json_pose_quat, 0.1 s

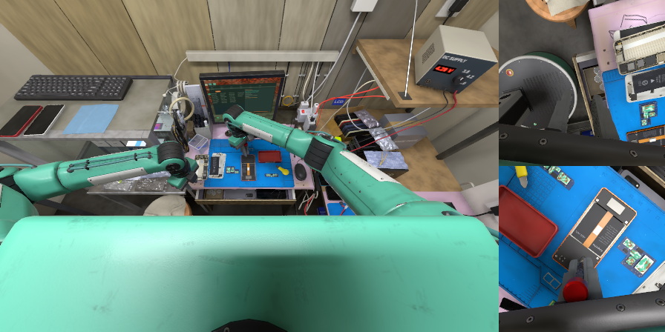R 591 19 80, -20 -21 -96, -75 67 1, 6. L 395 237 136, 0 1 -100, 91 -42 -1, 27. Base. Head 0 60. Camera 122 2 765, 50 0 -87, 0 -100 0
{"right": {"position": [0.591, 0.019, 0.080], "rotation": [0.134, 0.405, -0.903, 0.057], "gripper": 0.006}, "left": {"position": [0.395, 0.237, 0.136], "rotation": [0.003, -0.842, -0.540, 0.000], "gripper": 0.027}, "base": [0.000, 0.000, 0.000], "head": [-0.001, 1.049]}

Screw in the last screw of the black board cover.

{"right": {"position": [0.596, 0.010, 0.081], "rotation": [0.117, 0.612, -0.778, 0.078], "gripper": 0.000}}
